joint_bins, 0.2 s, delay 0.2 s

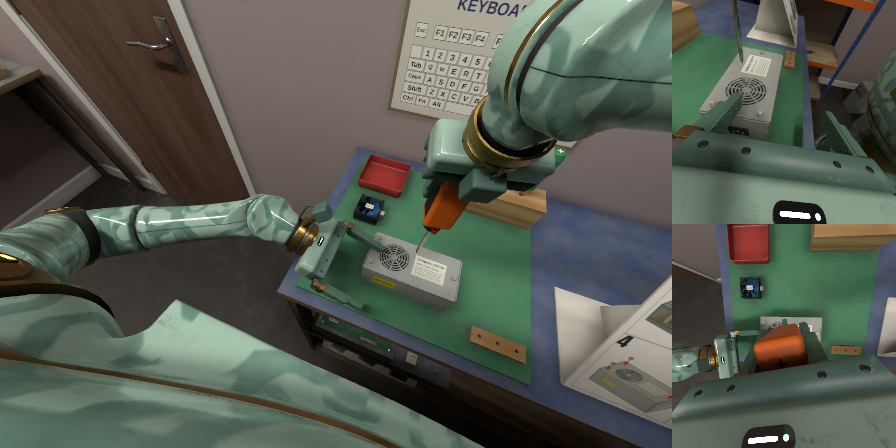R joints 111 22 -90 119 117 -104 118, 421 -25 1077, 33 9 -94, 22 -98 -1, 42. L joints 32 53 -58 122 -91 42 -73, 336 49 904, 1 -92 -39, -100 0 -4, 110. Torso joints 323. Base. Camera 137 27 1348, 52 22 -82, 39 -92 0

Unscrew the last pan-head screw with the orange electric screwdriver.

127 147 128 142 129 125 130 74 128 128 128 128 129 128 127 255 128 128 128 128
